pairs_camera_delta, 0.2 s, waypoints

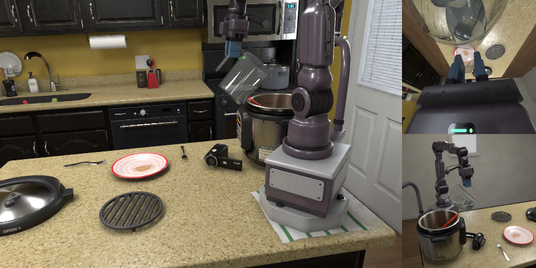R 104 -264 964, -7 94 32, 24 33 -91, 22. Camera 1420, -4 -94 -35

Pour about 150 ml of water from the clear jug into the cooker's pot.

position x=+7 y=-2 z=-1 rotation rx=-1.0 ry=-1.2 rz=+3.3 grip=-22
